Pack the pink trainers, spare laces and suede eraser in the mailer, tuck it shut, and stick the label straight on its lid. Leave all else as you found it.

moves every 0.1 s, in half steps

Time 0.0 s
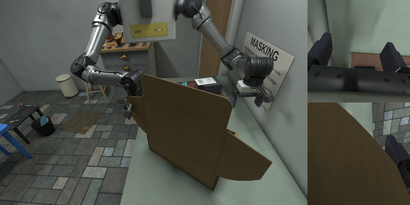C537 R479612372500600500400500510094e412569419 L597613380500600500400500510094e610590457

hold
R500494500 L500494500
R500482500e500482500 L500482500e500482500
R500464500e500464500 L500464500e500464500
R502450499e500452500 L500450500e500452500
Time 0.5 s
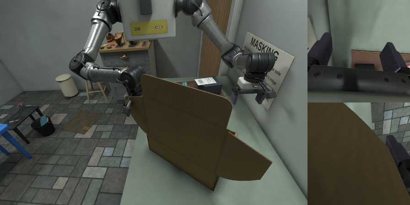C537 R479607372500600500400500510094e412566419 L596607380500600500400500510094e611586457

R500444500e499452498 L500446500e501452497
R500448500e499454498 L500448500e501454497
R500456500e500456500 L500454500e500456500
R500460500e500456500 L500458500e500456500
R500462500e501458502 L500462500e499458503
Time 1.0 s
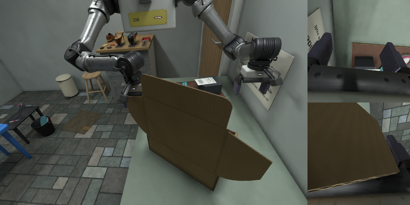C537 R479594372500600500400500510094e412554418 L596595380500600500400500510094e611574457

R500474500e501464504 L500474500e497462503
L500490500
hold
R500500500
hold
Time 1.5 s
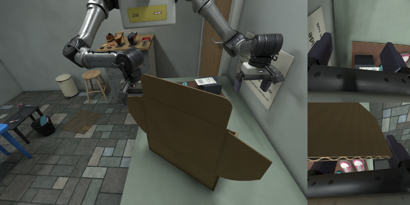C537 R479592372500600500400500510094e412549419 L596593380500600500400500510094e610570457

hold
R491498512500506500500
R482496526502514499500
R467494544504524499500
R458492555504532499500
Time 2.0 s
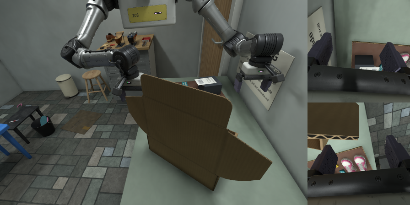C537 R474591378501600501402500522094e407551421 L597593380500600500400500510094e610570457

R453492564504536499500
R451490566503538497500
R451490566503538497500
R451490566504538499500e441510544
R453490564504536499500e437492537
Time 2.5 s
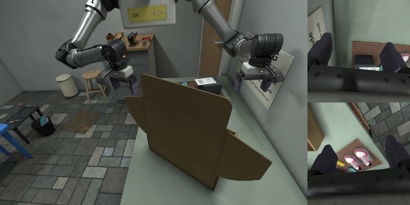C537 R462588395504600503415501553094e392556433 L597593380500600500400500510094e610570457

R453490564504538499500e435486538
R451490566506538498500e440492547
R453492565506538498500e445500554
R454492563506536498500
R456492560504534499500 L500500500
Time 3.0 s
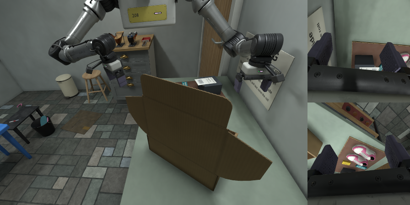C537 R449586412507600505438500578094e376554446 L596593380500600500400500510094e610570457

R464492549502528499500
R474494535502520499500
R487498517
hold
hold
hold
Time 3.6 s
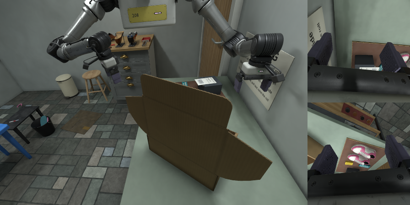C537 R445585418508600505447500585094e370553453 L597593380500600500400500510094e610570457

L498502501
L491508503496504501500
L475520507493508505500
L458536513488514508500
L442546521482520510500e473536550
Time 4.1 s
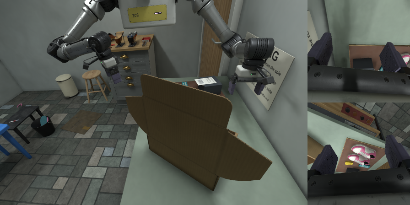C537 R445585418508600505447500585094e370553453 L590598382496600494402497517094e609572461

L430552529475522513500e464544566
L418552538470524517500e459546582
L412546546468524518500e457542594
L411536553464522519500e454536603
L414524558462518518500e453528612
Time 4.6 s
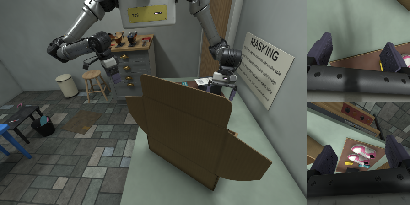C537 R445585418508600505447500585094e370553453 L569609393478592469408491539094e599583482

L424510561461516516500e452518615
L436496559462512512500e451508613
L449484554464508511500e454500603
L460478548467504508500e459494593
L472476540474502505500e466490578
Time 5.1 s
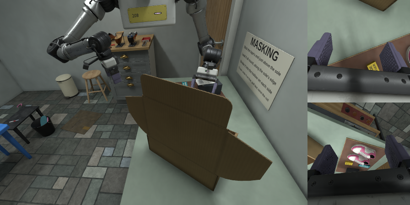C537 R445585418508600505447500585094e370554453 L554606408467576444412497548094e587585510

L481478530480500503500e473488561
L490484520486498503500e481492541
L495490510492500501500
L497496503
hold
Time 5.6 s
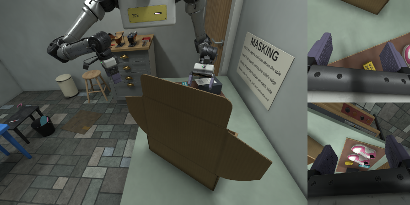C537 R445585418508600505447500585094e370554453 L552603411466570437412500548094e583583520

hold
hold
B500500502
B501500509
B503500521
B504500534
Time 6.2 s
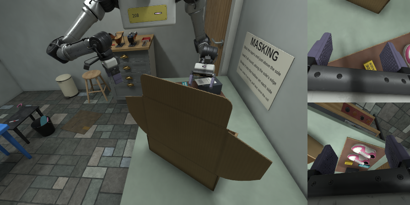C537 R447585416508600505445500583094e371553449 L555604412467570437411500546094e582583521

B506500545
B507500555
B508499565
B509498572
B510498577
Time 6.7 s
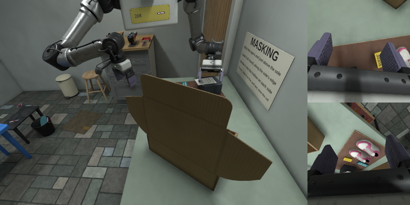C537 R465585405506600507429500570094e384554421 L571604423481570431404500527094e575583535

B511498580
L502500499 B510497581
B509496579
B509496576
B508496570
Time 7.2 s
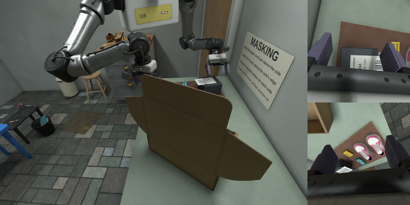C537 R491585395504600508412500547094e409554388 L588604442501570429400500498094e561583551

B507496563
B506497554
B505497544
B503497532
B502498519
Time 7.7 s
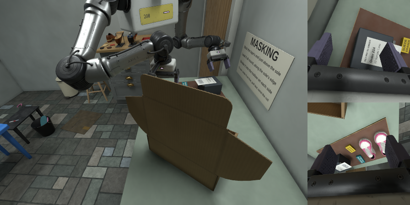C537 R509585392502600509405500530094e429554371 L595603457514570430402500480094e548583559

hold
hold
hold
hold
hold
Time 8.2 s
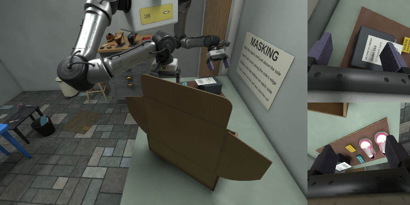C537 R510585392502600509404500529094e430553370 L595604458515570430402500479094e547583559

R498512488498506501460
R498528475496514501460
R496548459494526502460
R496560446493534505500
R495568438493536505500
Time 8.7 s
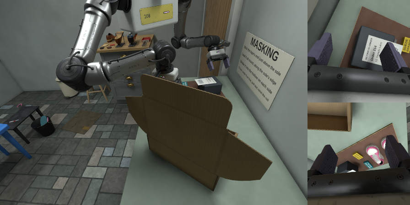C537 R509594385502600505411499545094e428555371 L595604458515570430402500479094e547583559

R496566440492534503500
R496554453492528503500
R497538467494522502460
R500518483496512501460
R500506494498504501465
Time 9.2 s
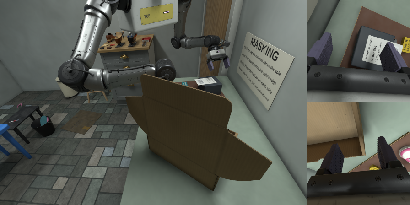C537 R508606374500600500423500564062e427558374 L595604458515570430402500479094e547583559

R500500500
hold
hold
hold
R501520504
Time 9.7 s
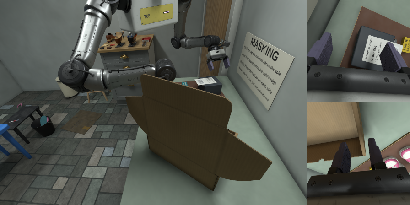C537 R508606374500600500423500564036e427558374 L595604458515570430402500479094e547583559

R500542506
R501562508
R500566506499500498471e503518514
R499564504
R500550500
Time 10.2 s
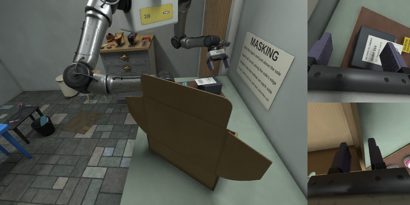C537 R508620375500600500423500563036e427562377 L595604458515570430402500479094e547583559

R500528500
R500510500
hold
hold
R500500500
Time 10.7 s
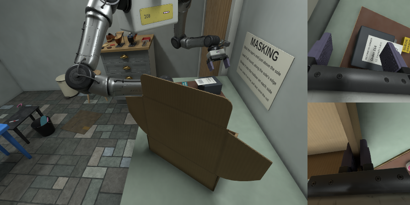C537 R508624375500600500423500563009e428564378 L595604458515570430402500479094e547583559

hold
R500500500500500500497
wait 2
R497500497500494500500
R491500493500490500500
R484500485500484500500
R478500480500478500500
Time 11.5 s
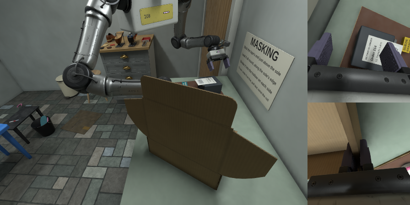C537 R506624373500600500417500556009e426562378 L595604458515570430402500479094e547583559

R474500473500470500500
R470500468500466500500
R470500464500464500500
R472500463498464501500
R475500460498464501500
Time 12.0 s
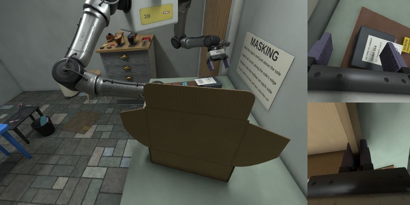C537 R499624365500600500404500528009e421556375 L595604458515570430402500479094e547583559

R477500459498462501500
R480500456498462501500
R482498455500464500500
R486498456500464500500e501478485
R490498455500464500500e505478483
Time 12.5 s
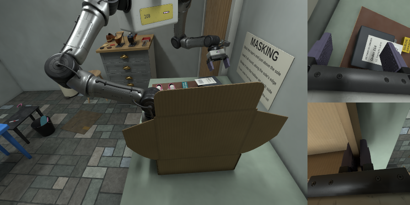C537 R494624353500600500400500494009e419551372 L595603458515570430402500479094e547583559

R494500453500462500500
R496500453500464500500
R498500454498464501500
R501500455498464501500
R503500461500468500500
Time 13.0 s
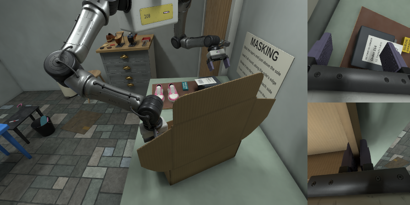C537 R494624341500600500407500462009e422548369 L595604458515570430402500479094e547583559

R503500467500474500500
R505498477500480500500
R505498483500486500527
hold
hold
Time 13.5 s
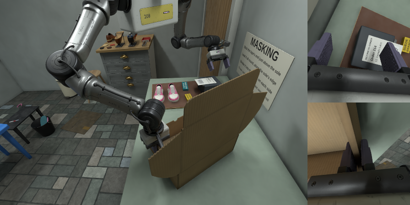C537 R494624337500600501413500450017e425547367 L595604458515570430402500479094e547583559

R500500500
hold
hold
hold
hold
R500480500 L498492482504506499460
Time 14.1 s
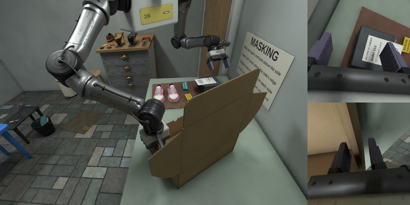C537 R494624337500600501413500451036e425547367 L595604458515570431402500479094e547583559

R501456504500500500522 L495482462508512497460
R508430516497502499500 L495470432513520493460
R516426539500506500500 L491464414516526492500
R527450569500510500500 L492458405518530491500
R535480594500512500500 L491456403520530491500e587520376
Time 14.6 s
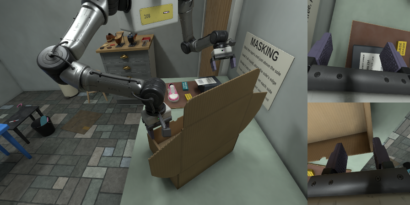C537 R498609347500600499411500455056e421543366 L593595438506578438400508500089e564589541

R539500609500512500500 L492456405520530491500e582510367
R541502611502512499500e524526506 L489456402521530493460e574498363
R543500608502514499500e530528506 L491456403521530493460e568484363
R541500609502514499500 L490454402518532491460e559474362
R538502607500514500500 L489456404518532491466
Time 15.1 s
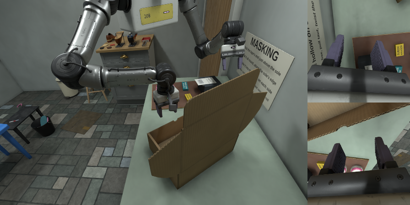C537 R509609375500600500406500466058e427550368 L591584413497588453405513529054e583588506

R539502609501514502500 L489456404520530491500
R541500609501514502500 L491454403521530493500e551440374
R540500607500512500500 L491454403519530493500e568420387
R540500607502512499500 L492454405518530491500e575402395
R541500609502514499500 L494456405518530491500e566390398
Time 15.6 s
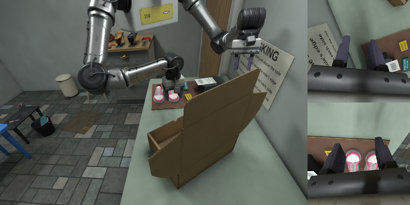C537 R519609403500600500403500478058e441563375 L588572388494596471418512556029e598570475

R540500607500514500500 L493456403518530491500e550380397
R540500607500512500500 L493454403518530491500e523382396
R540500607500512500500 L492454405519530493500e490394395
R540500607500514500500 L491454403519530493500
R540502607500514500500 L492458405518530491500
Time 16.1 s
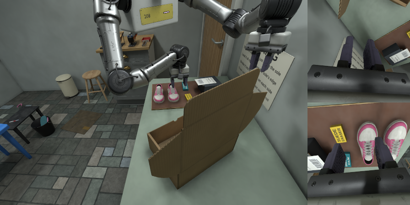C537 R530609431500600500401500490058e459576388 L587560363497600491437505578024e601541447

R537500604502512499500e568534565 L491460410516528492500
R538500606502512499500e578516551 L493468426513524493500
R539500605500514500500e581512554 L494476447509518495500
R541500609500514500500e574516571 L498488471504510499500
R539500609502512499500e562520586
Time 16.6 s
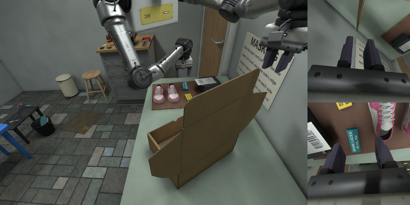C537 R540609459500600500400500502058e479582405 L586554349500600501450499587024e586520429

R539500609502512499500e557516590
R538500601500512500500e554510587
R530500585500510500500
R524498562499508498500
R511498532
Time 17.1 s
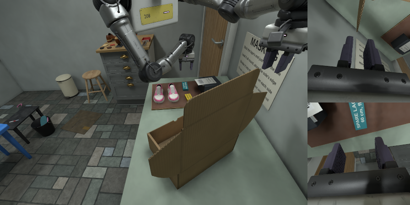C537 R548609481500600499401500511058e491584425 L586554349500600500450500587024e586520429

R504500511
hold
hold
R499514492
R498530484
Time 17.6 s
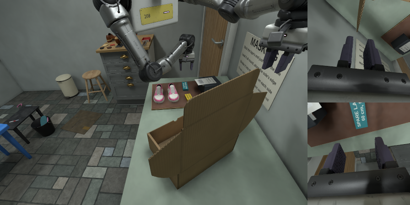C537 R548611480500600500401500511058e491585426 L586554349500600500450500587024e586520429

R497552473501498502500
R497566467e475504473
R496574465500498500500e475504473
R497574469499498498500e476504479
R498570482e480506492
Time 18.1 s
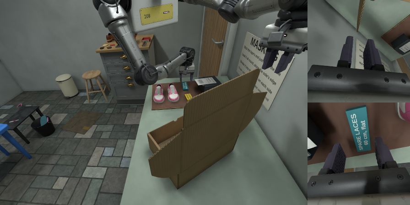C537 R547629472500600500400500509058e485586420 L586554349500600500450500587024e586520429

R499564490500498500473e485504501
R499554496e491504505
R499542498e496504506
R500524500
hold
